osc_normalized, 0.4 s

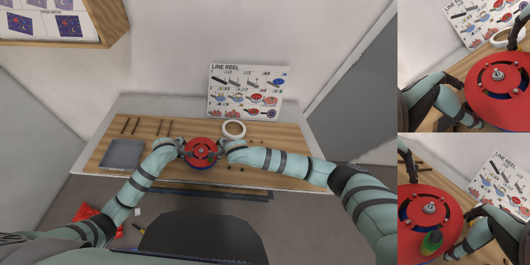R 448 -51 67, 0 21 -98, 100 -1 0, 74, tips 13 -4 105, 18 83 106, 4 83 105. L 439 106 67, 2 -21 -98, -99 -12 0, 73, tips 12 4 105, 17 -79 107, 4 -83 105. Base. Camera 99 7 658, 61 6 -79, 8 -100 0

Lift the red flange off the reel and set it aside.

[-0.003, 0.040, -0.001, 0.000, 0.000, 0.000, -0.85, 0.000, 0.000, 0.000, -0.001, 0.007, -0.007, 0.000, 0.000, 0.000, 0.002, -0.038, 0.006, 0.000, 0.000, 0.000, -0.78, 0.001, -0.019, 0.007, 0.003, -0.009, 0.005, 0.000, 0.013, 0.000, 0.000, 0.000, 0.000]
